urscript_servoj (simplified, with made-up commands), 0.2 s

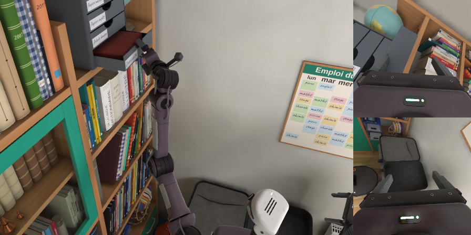R joints 75 86 -53 107 -69 32 -145, 493 -302 1272, 38 63 -67, 91 -16 37, 110. L joints 122 41 -27 62 -16 -84 -46, 475 566 1850, 70 72 2, 30 -26 -92, 110. Torso joints 857. Camera -506 96 2351, 76 26 -60, 34 -94 3
right: servoj([1.3175, 1.5078, -0.9256, 1.8645, -1.2078, 0.5647, -2.5330])
right: rq_move(0)
left: servoj([2.1228, 0.7139, -0.4661, 1.0882, -0.2768, -1.4694, -0.8090])
left: rq_move(0)
set_torso([0.857])

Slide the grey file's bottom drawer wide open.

right: servoj([1.3181, 1.5058, -0.9256, 1.8613, -1.2099, 0.5647, -2.5345])
left: servoj([2.0794, 0.7003, -0.4635, 1.1707, -0.2751, -1.5028, -0.7853])
